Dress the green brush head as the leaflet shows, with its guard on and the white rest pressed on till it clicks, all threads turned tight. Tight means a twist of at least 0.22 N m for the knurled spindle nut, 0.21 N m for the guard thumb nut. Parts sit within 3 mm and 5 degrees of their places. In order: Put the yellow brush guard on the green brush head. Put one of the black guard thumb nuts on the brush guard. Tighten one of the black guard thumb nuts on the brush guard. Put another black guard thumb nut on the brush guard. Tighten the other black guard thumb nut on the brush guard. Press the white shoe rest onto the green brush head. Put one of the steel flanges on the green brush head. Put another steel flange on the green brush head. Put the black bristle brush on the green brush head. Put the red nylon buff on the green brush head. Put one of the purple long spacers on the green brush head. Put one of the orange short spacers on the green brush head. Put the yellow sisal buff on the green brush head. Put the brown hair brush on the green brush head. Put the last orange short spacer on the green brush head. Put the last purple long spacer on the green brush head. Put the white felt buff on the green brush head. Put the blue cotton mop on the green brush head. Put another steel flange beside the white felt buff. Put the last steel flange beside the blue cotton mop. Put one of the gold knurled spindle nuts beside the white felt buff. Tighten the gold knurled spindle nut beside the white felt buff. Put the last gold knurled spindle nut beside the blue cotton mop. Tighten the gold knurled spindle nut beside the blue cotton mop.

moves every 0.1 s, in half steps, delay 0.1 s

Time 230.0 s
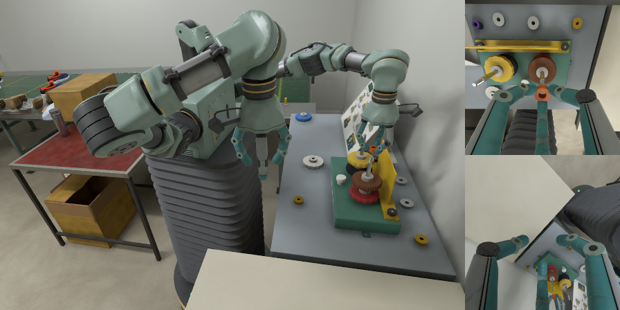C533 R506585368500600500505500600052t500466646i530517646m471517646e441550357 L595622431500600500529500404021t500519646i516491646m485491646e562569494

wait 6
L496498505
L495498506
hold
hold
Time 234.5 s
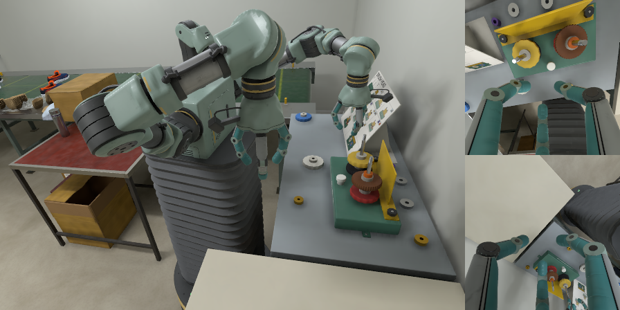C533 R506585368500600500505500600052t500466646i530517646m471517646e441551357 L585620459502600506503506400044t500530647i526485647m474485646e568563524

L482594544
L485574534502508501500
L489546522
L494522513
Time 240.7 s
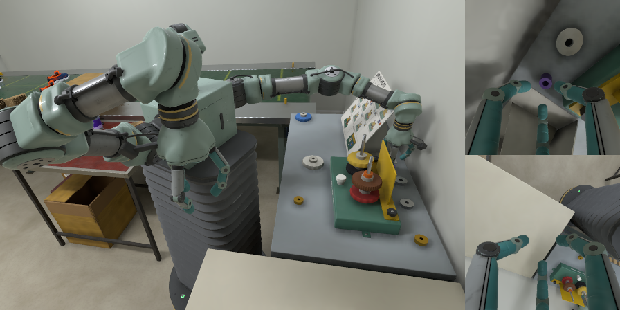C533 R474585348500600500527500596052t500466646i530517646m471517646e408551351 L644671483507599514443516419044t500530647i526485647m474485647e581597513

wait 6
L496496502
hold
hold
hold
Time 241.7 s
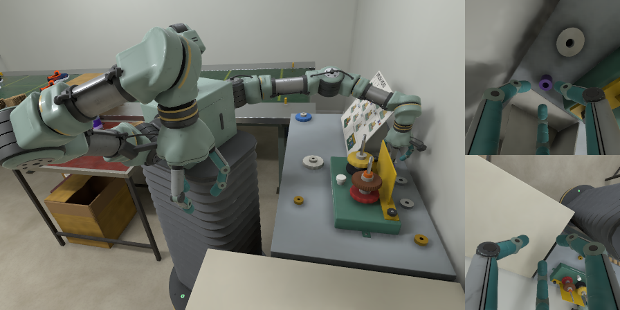C533 R474585348500600500527500596052t500466646i530517646m471517646e408551351 L644672483508599514443516420044t500530647i526485647m474485647e581597513

L493514502
L490528500
L492538501
L494536501t500496500i496502500m504502500
L497528500t500488500i489506500m510506500
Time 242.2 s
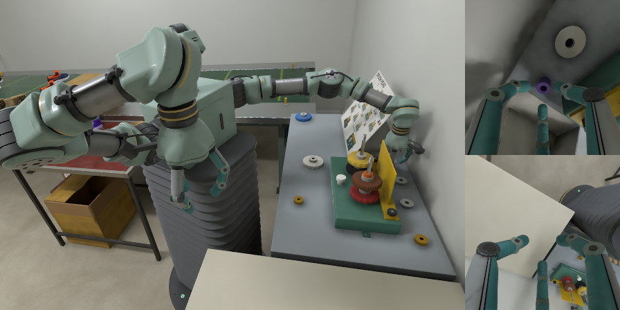C533 R474585348500600500527500596052t500466646i530517646m471517646e408551351 L643676483508599514443516420044t500530647i526485647m474485647e581599513

L497518500497500500500t500488500i489506500m510506500
L496508502t500498499i497502499m503501499
Lt500495498i492505497m508504497
L496498502500500500500t500492497i490506495m510506495
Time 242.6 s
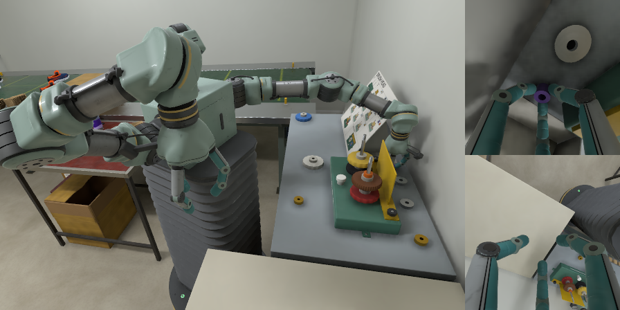C533 R474585348500600500527500596052t500466646i530517646m471517646e408551351 L643681483507599513443515419024t500520647i518490647m482490647e581602512

Lt500494499i494504498m506504498
Lt500495498i494503497m506503497
Lt500495498i493504497m507504497
Lt500494498
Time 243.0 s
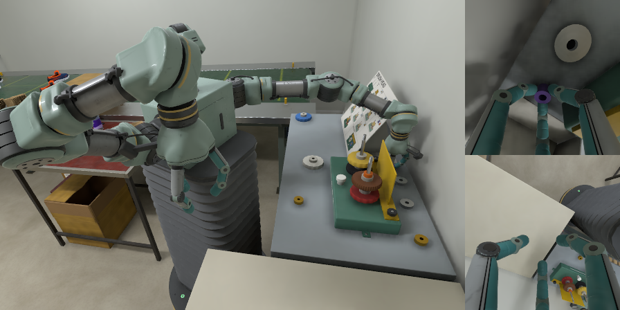C533 R474585348500600500527500596052t500466646i530517646m471517646e408551351 L643681483507599513443515419021t500519646i516491646m483490646e581602512

L496494502i492504497m508504497
L496472502
L496444502500498500500t500494497i492505496
L493410499500492500500m508505496
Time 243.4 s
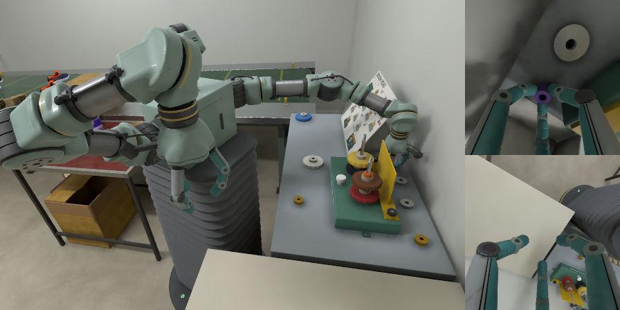C533 R474585348500600500527500596052t500466646i530517646m471517646e408551351 L643679483507599513443515419021t500519646i516491646m484490646e581602513

L487386497500488500500
L483370496500484500500t500493497i491505496m509505496
L480364496500482500500
L480362496500482500500i490505495m510506495
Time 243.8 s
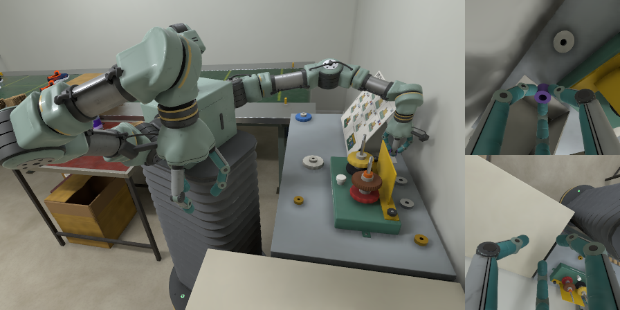C533 R474585348500600500527500596052t500466646i530517646m471517646e408551351 L641659482507599513449515415021t500519646i516491646m484491646e581591515

L478362495500480500500t500492496
L469366487500480500500
L454372483502480501500
L434388474502480501500
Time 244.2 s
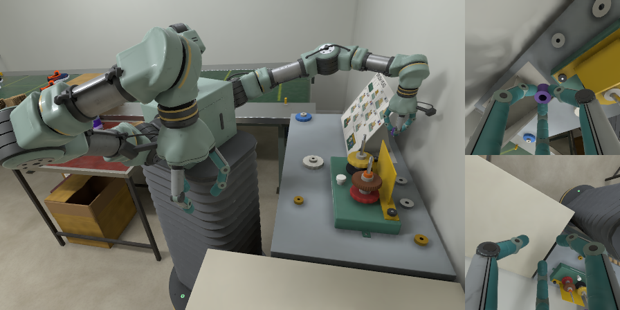C533 R474585348500600500527500596052t500466646i530517646m471517646e408551351 L637635481505599514459515410021t500519646i515491646m483491646e578577516

L413404467502478501500
L394426459500480500500
L385446454500480500500
L388472457499484502500
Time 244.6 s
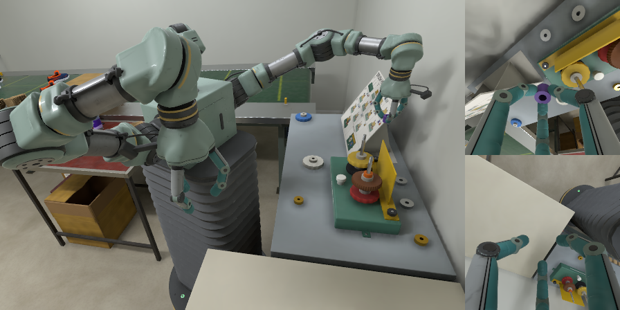C533 R474585348500600500527500596052t500466646i530517646m471517646e408551351 L622619474504599515471515406021t500518646i515491646m483491646e574565518

L398496460500488503500
L423512470500492503500
L448518481
L472516490
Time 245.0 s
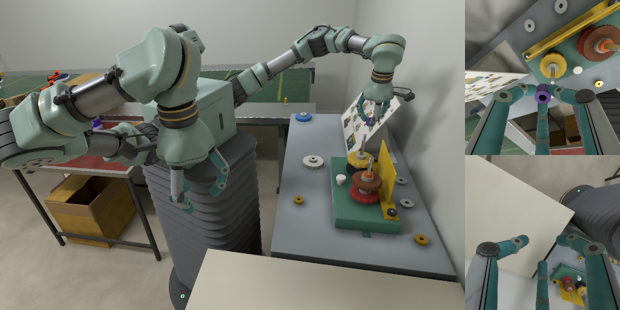C533 R474585348500600500527500596052t500466646i530517646m471517646e408551351 L605619467502599515478515404021t500518646i515491646m483491646e572561521

L484510497
L493504499
hold
hold
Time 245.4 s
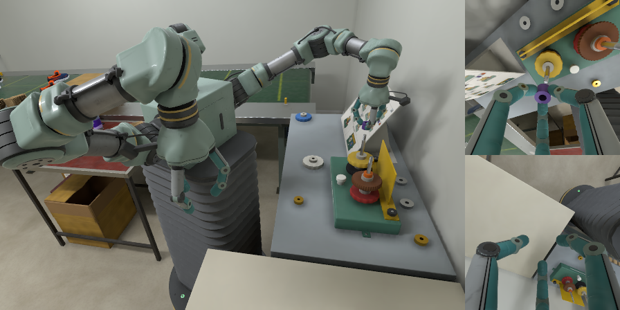C533 R474585348500600500527500596052t500466646i530517646m471517646e408551351 L603621466502599515478515404021t500518646i515491646m483491646e572562522

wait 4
L497498503
hold
L497502500
L498508499t500492497m511505495
L498520499
L499530502
